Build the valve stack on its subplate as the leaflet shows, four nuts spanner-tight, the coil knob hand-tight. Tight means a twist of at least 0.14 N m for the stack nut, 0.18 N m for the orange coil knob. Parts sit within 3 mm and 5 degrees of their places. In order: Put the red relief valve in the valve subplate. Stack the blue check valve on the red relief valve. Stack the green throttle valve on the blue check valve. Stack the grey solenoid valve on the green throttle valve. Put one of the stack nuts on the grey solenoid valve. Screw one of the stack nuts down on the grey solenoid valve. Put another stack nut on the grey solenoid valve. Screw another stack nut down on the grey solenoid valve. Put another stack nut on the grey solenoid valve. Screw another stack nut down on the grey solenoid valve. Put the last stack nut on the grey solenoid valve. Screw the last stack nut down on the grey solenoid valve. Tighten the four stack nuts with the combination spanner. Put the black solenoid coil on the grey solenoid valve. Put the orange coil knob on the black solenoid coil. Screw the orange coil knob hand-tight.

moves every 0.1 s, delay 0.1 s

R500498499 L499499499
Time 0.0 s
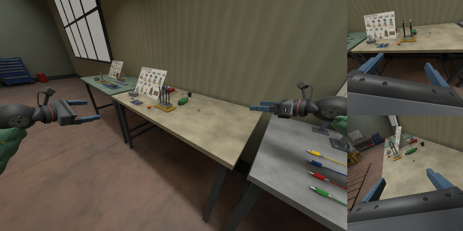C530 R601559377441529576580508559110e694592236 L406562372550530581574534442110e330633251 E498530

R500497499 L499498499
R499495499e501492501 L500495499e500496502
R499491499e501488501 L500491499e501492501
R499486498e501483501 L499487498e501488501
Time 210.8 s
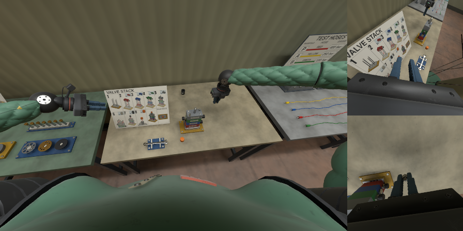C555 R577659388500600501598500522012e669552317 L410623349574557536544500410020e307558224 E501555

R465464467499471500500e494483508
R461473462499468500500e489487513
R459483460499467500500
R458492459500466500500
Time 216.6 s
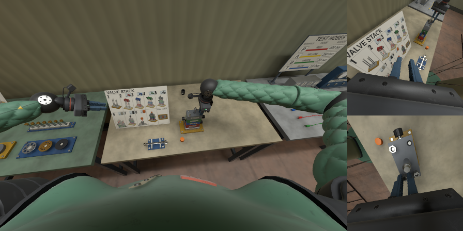C555 R546653359500600500497500600012e664584317 L410623349574557536544500410020e307558225 E501555

hold
R501500499500500500510
R501499499500499500508
R501499499500495500500
R501498499500486501500
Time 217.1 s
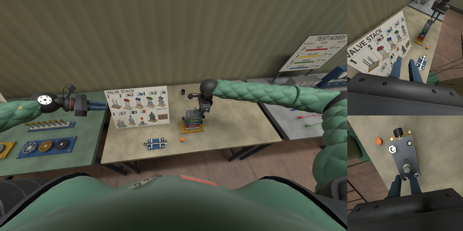C555 R546653359501600500495500600022e664584317 L410623349574557536544500410020e307557225 E501555

R501498498500468501500e499491505
R502499498500452500500
R501499499501445500500e497487508
R501499499500444500500
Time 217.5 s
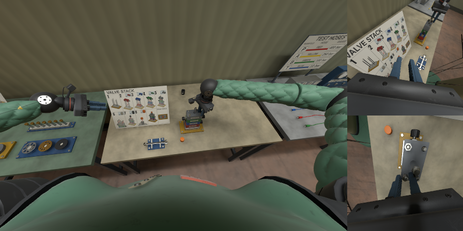C555 R546653359500600500446500584020e664581318 L410623349574557536544500410020e307558225 E501555

R501498499500443500500
R501499499500445500500e497489507
R501499499500445500500
R501499499500444500500
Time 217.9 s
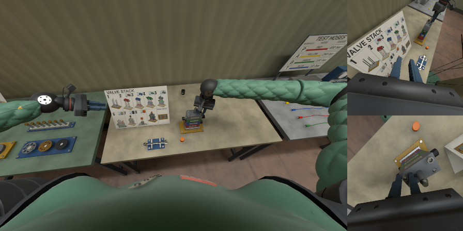C555 R546653359500600500400500508020e664574320 L410623349574557536544500410020e307557225 E501555

R501499499500444500500e496489507
R501498499500445500500
R501498499500445500500e495487508
R501499499500445500500
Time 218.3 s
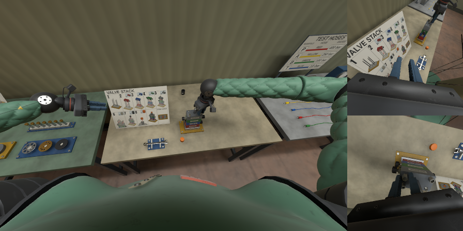C555 R546653359500600500419500441020e664571321 L410623349574557536544500410020e307557225 E501555

R501499499500445500500
R501499499500445500500e495490507
R501499499500445500500
R501498499500445500500e494488508
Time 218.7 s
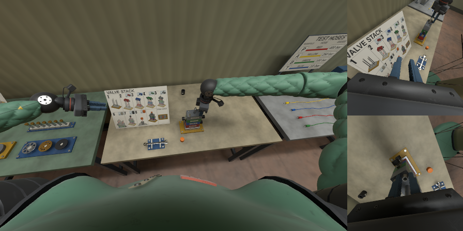C555 R546653359500600500488500401020e663566323 L410623349574557536544500410020e307558225 E501555

R501499498500445500500
R501498499500444500500
R501499499500445500500e495489507
R501499499501445500500
